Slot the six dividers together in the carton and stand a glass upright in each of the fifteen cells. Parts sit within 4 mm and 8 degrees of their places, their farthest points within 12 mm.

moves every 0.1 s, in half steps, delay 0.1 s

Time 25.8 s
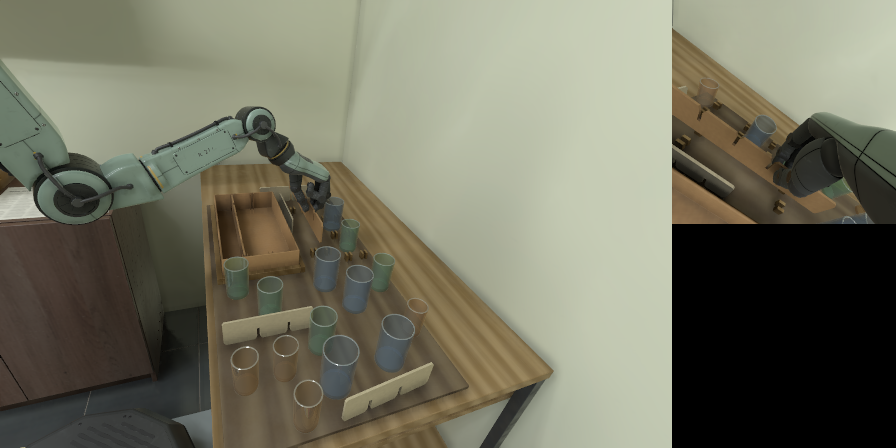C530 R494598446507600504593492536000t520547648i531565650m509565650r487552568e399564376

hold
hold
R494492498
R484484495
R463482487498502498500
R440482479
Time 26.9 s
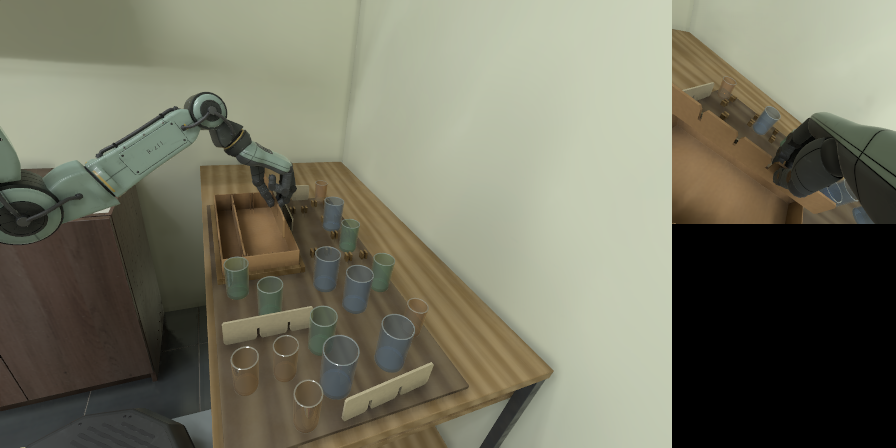C530 R469592437510599501593490535000t520547648i531565650m508564649r487552568e381569364

R471510490
R486508495498500500500m500493496
R494508498
hold
R500502500500500502500
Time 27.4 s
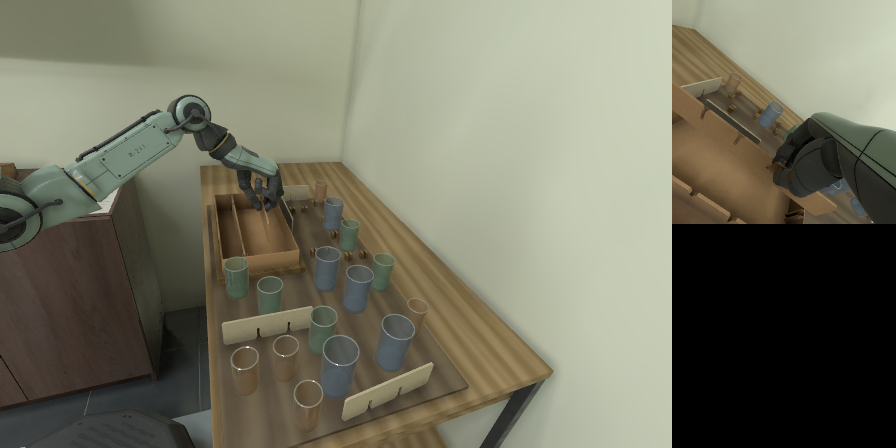C530 R465594435510599500593491535000t520547648i531565650m508565649r487552568e378569361

R502502500
hold
hold
hold
R500502500500498500500
R500506500500496500500
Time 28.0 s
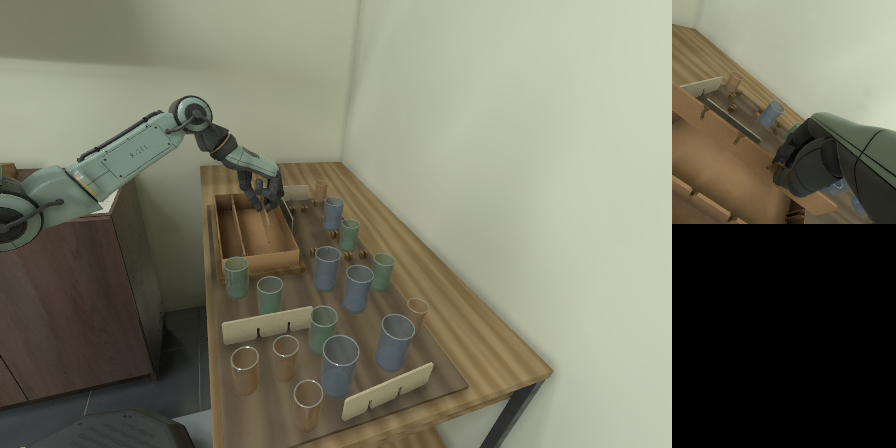C530 R465595435509600500593491536000t520547648i531565650m508565649r487552568e378569361

R500510500500494500500
R500512500500494502500
R500514500
R500514498
R500514498
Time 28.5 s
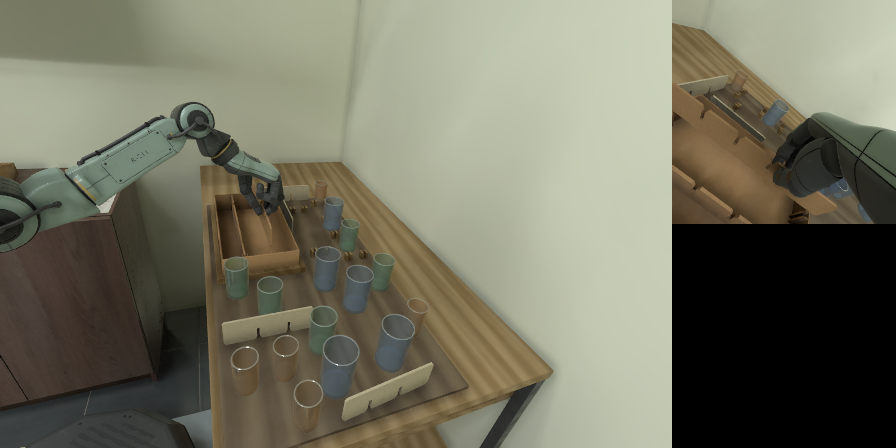C530 R465598435508600500592492539000t520547648i531565650m508565649r487552568e377569360

R500512500
R498508502502500500500
R498506504504500500500
R500508502
R500508498502500502500
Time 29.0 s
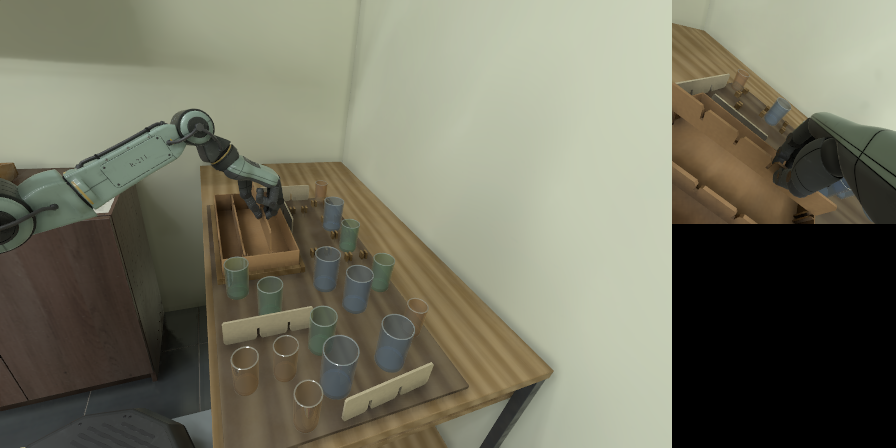C530 R465601436509600502592491539000t520547648i531565650m508565649r487552568e377569359

R500508498504500502500
R500508498
R500508498
R502508500
hold
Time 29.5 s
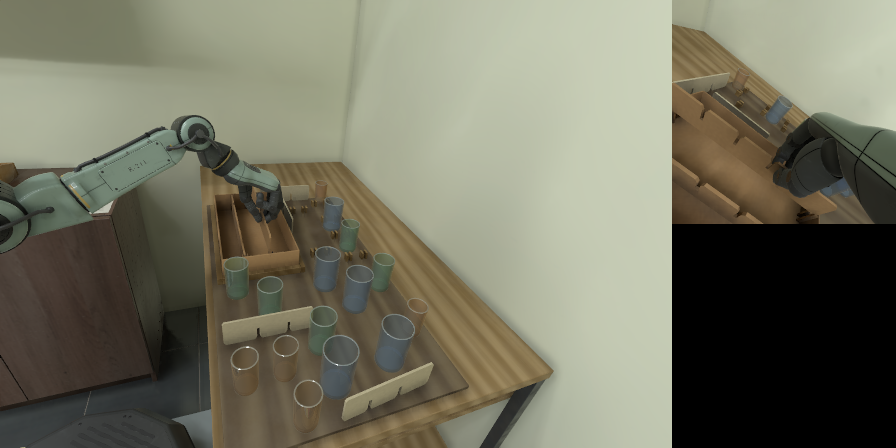C530 R465603435508600504592491539000t520547648i531565650m508565649r487552568e376569358

R500502500
Rt501514495i498493497m499493497
hold
hold
R500508500
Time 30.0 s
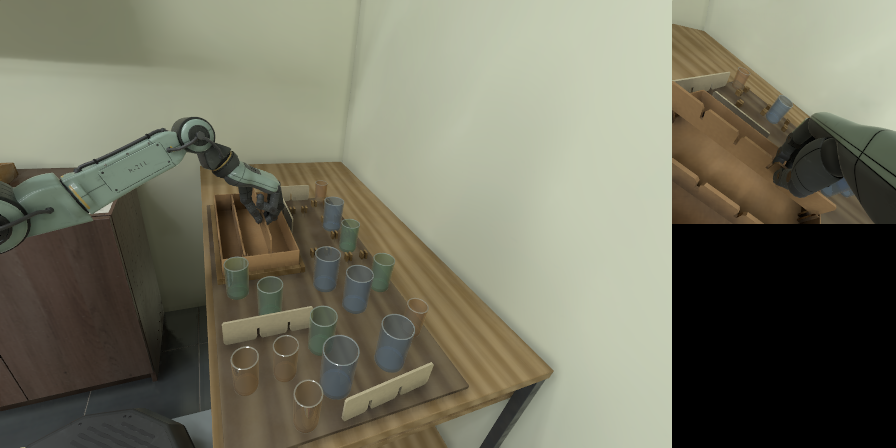C530 R465603435508600504592491539000t519547648i530565649m507565649r487552568e376569358

R500520500500500502500
R500532500
R500540500
R500538500
R500528498
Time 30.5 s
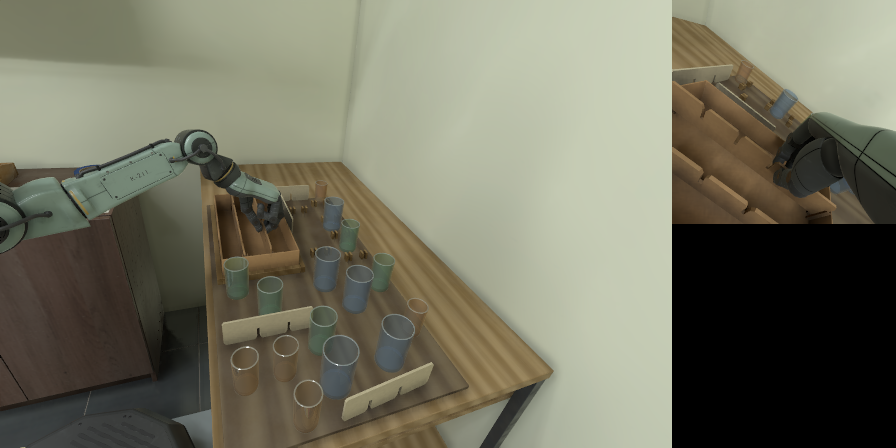C530 R465612435507600503592492539000t519547648i530565649m507565649r487552568e375569357

R500518498502498500500
R500510500
hold
hold
R500500500500502500500t500510497i499495498m500495498
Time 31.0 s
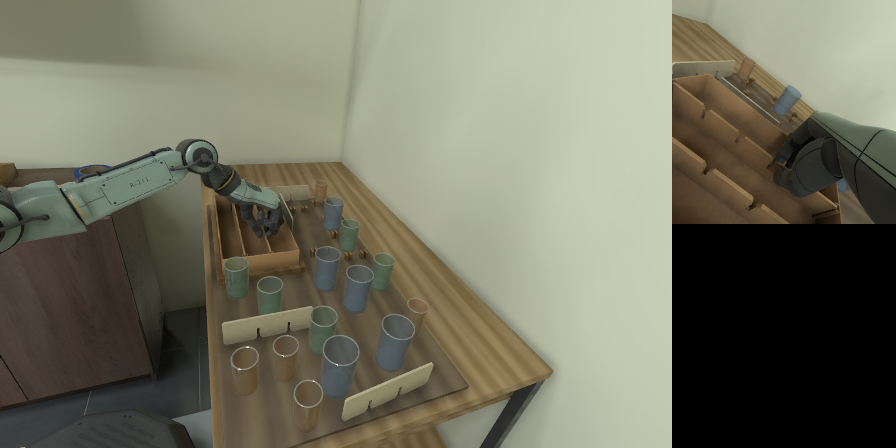C530 R465614435507600504592492539000t519547648i530566649m507565649r487552568e374569357

R500500500500504500500t500503499i500498499m500498499
Rt500499500i500501500m500501500
R500500500500502500500
R500500500500504500500i500501500m500501500
Rt500499500i500501500m500501500
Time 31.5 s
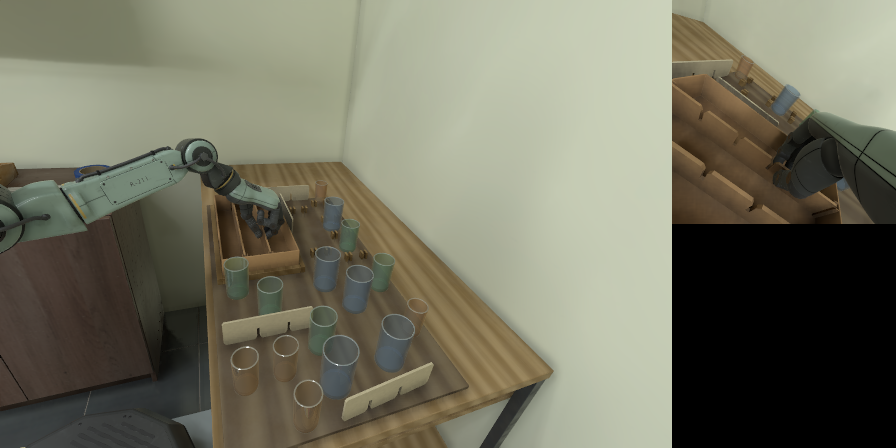C530 R465614435507600504593492536002t519545649i530567650m507566650r487552568e375569357

Rt500497500i500503500m500503500
Rt500493500i500506500m500508500r500499503
Rm500506500r500499506
Rr500499506
Rr500499506
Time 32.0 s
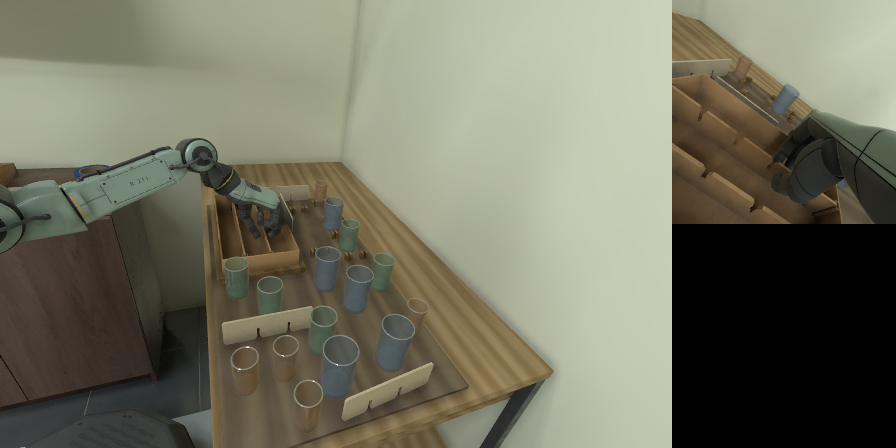C530 R465614435507600504593492536016t519538649i530573649m507573650r487551573e375569357

R498492500m501501500r500498505e500492500
R498478500r500498504e500476500
R500462500r500499503e500462500
R500450500e502458502
R500448500e502458502
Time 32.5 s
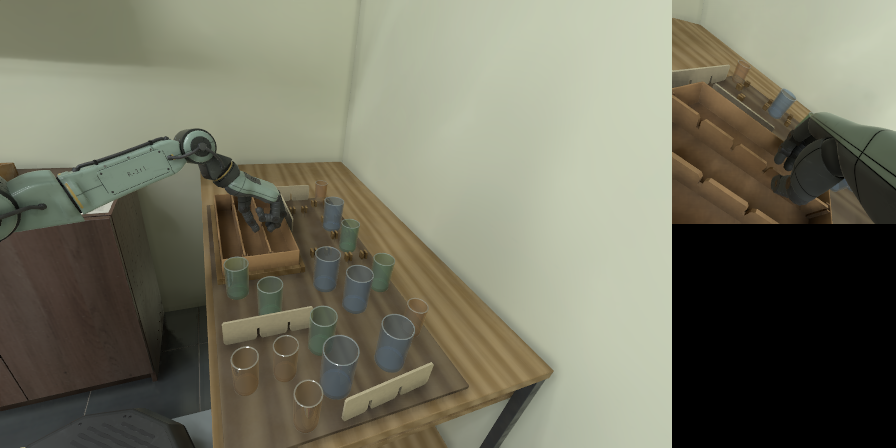C530 R465606435507600504593492536017t519538649i530573650m508574650r487548579e375563357

R500454500e500458500
R500458500e500458500
R500460500e500458500
R500460500e500458500
R500460500e500458500
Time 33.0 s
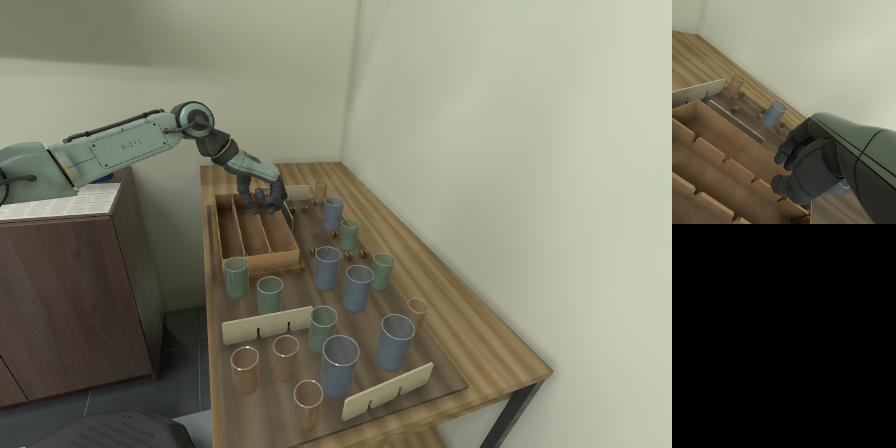C530 R465594435507600504593492536017t519538649i530573650m508574650r487548580e375551357

R500470500e500458500
R500486500e500472498
Ri500501500
hold
hold
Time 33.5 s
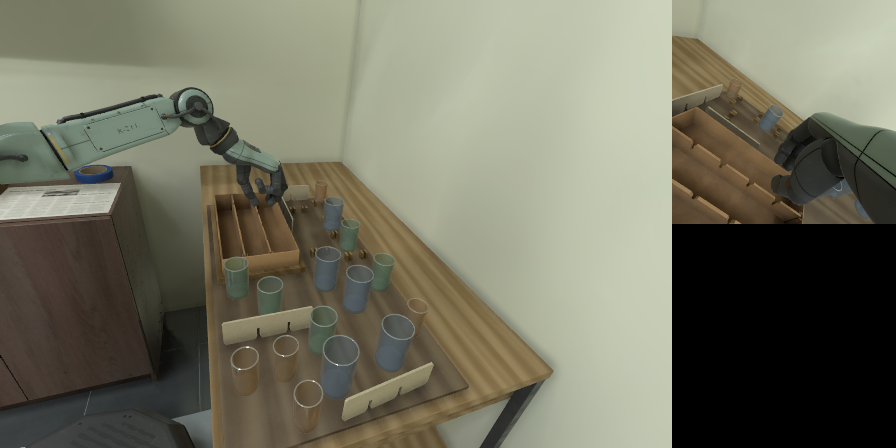C530 R465591435507600504593492536017t519538649i530574650m508574650r487548580e374545357

hold
R500498494500504500500
R501500486500508500500
R502502474500514500500
R503504464500522500500
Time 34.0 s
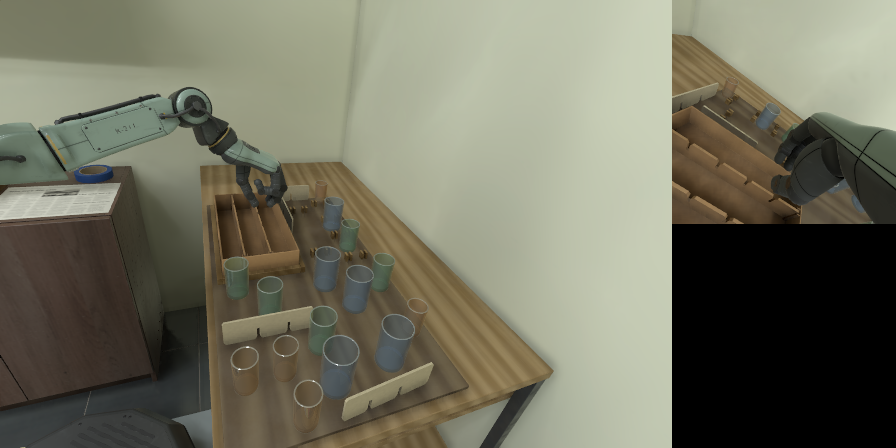C530 R465591432507600504595492530017t519538649i530574650m508574650r487548580e373545356

R504506454500530500500
R503508444500534500500
R503508440498536500500
R505506439498538500500
R505508439498538500500
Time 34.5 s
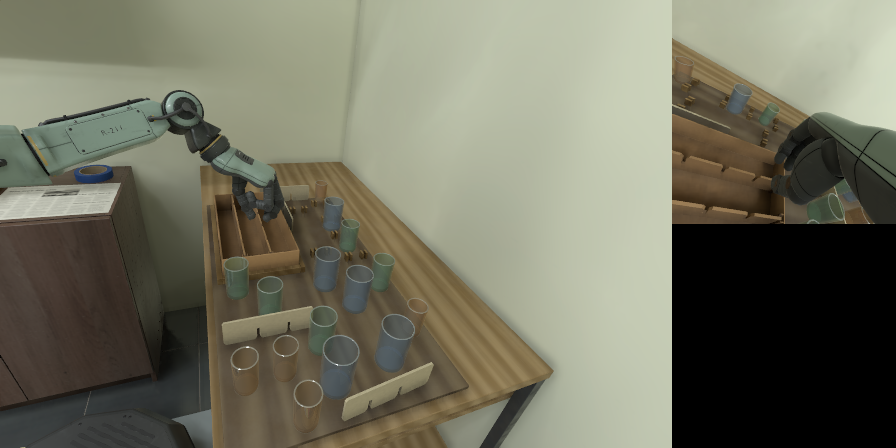C530 R466593417508600501600492499017t519538649i530574650m508574650r487548580e370545353

R505508439498536500500
R505508439498536500500
R505508439498538500500
R505508437498538500500
R505508439498536500500
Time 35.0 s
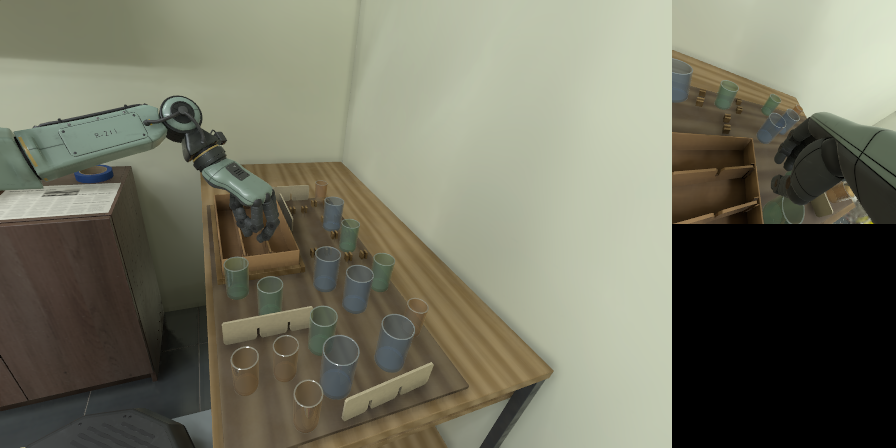C530 R468595400507600498593492464017t519538649i530574650m508574650r487548580e369545352

R505508439498536500500
R505508439498538500500
R505508439498538500500
R505508441498536500500
R505508441500534500500
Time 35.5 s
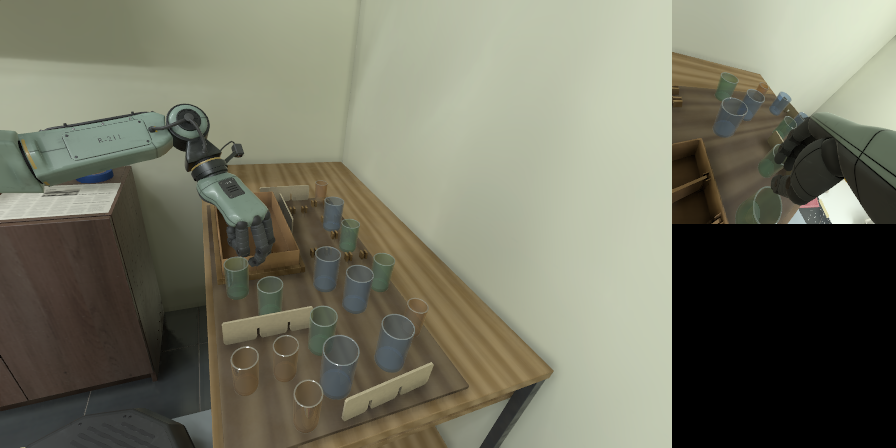C530 R469597383506600496575492435017t519538649i530574650m508574650r487548580e369545353

R505510443498534500500
R503512444498534500500
R504512446498534500500
R506514447498534500500
R506516449498532500500
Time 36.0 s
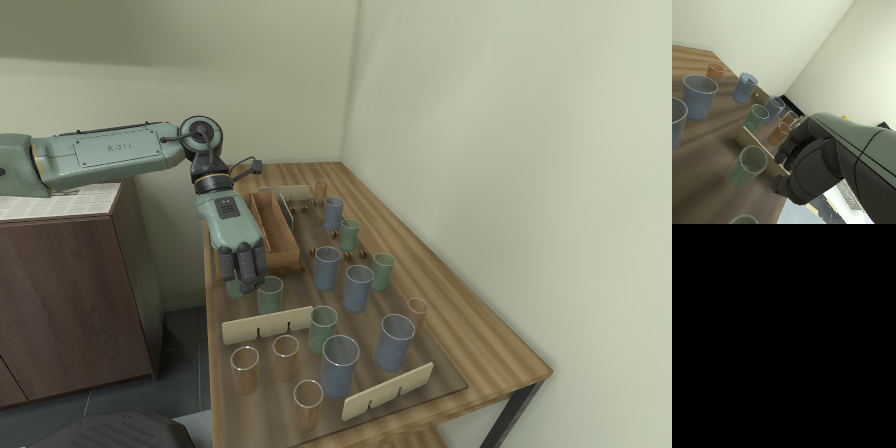C530 R470600368504600494550492414017t519538649i530574650m508574650r487548580e373545355

R502520456498526500500
R503520466500520500500
R502520476500514500500
R501518484498510500500
R500512494
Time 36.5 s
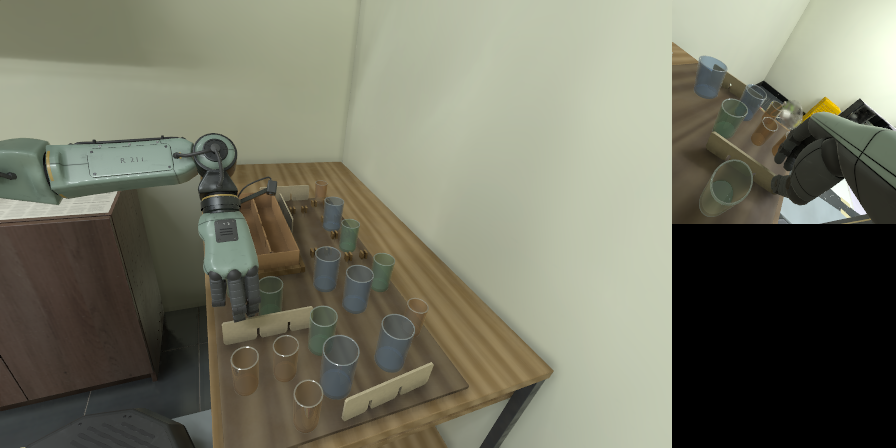C530 R471606359503600493534492406017t519538649i530574650m508574650r487548580e376545356

R500506498
R500502500
hold
hold
R500512500
R500522500
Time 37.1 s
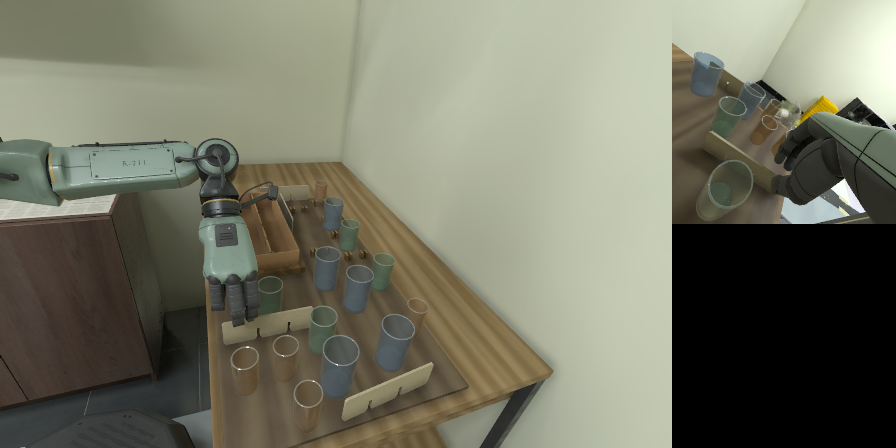C530 R471607359503600492534492406017t519538649i530574650m508574650r487548580e376545357

R500526500
R502526500
R500520500
R500512500
hold
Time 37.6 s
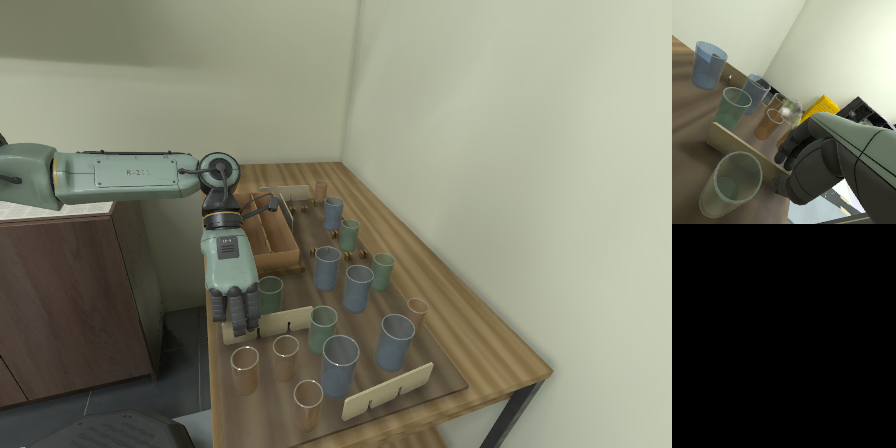C530 R471614358503600492534492406017t519538649i530574650m508574650r487548580e377545357

hold
hold
Rt500503500i500498500m500497500
Rt500505500i500496500m500495500
Rt500505500m500495500
Rt500505500i500496500m500495500
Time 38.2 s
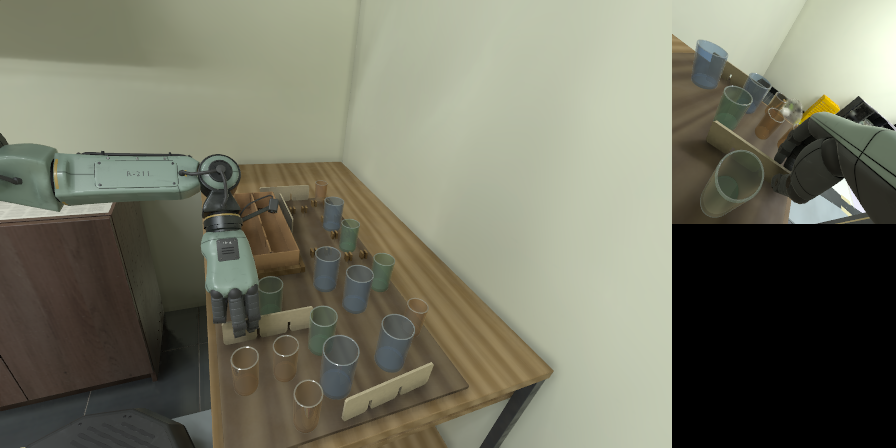C530 R471614358503600492534492406010t519542649i530571650m508571650r487548580e377545357

Rt500504500i500496500m500495500
Rt500504500i500496500m500495500
Rt500505500i500496500m500495500
Rt500499500i500496500m500499500
Rt500504499i500499500m499498499
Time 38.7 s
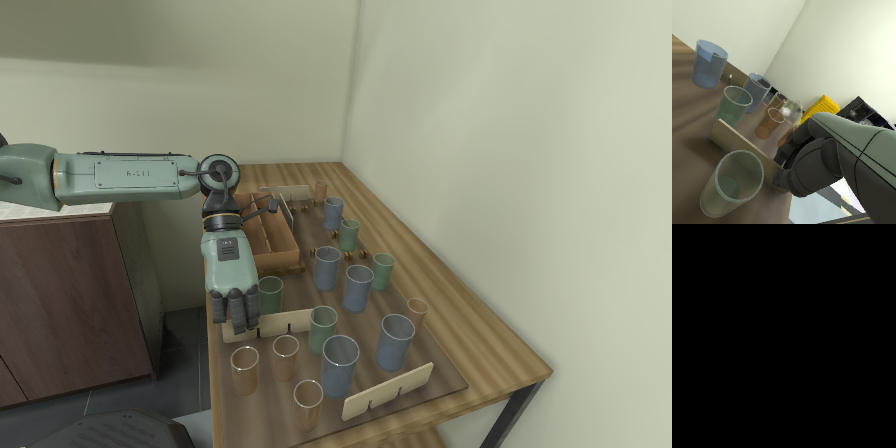C530 R471614358503600492534492406001t519545649i531567650m509565651r487548580e377545357

Rt501510496i499497498m499495497r500500498
Rt502517494i499495497m499493496r500500496
Ri499494497m499492496
Rt501515495r500500496
Rr500500497
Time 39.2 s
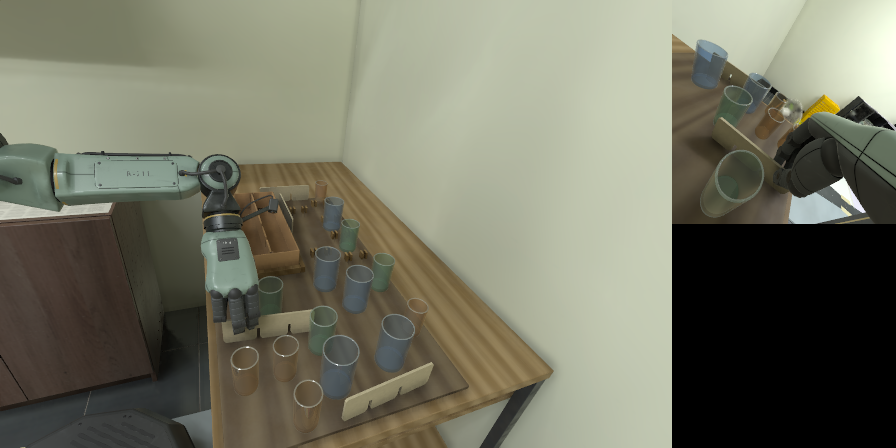C530 R471614358503600492534492406000t520547648i531566649m508564650r487548576e377545357

Rr500500497
Rr500501497
hold
Rr500501497
hold
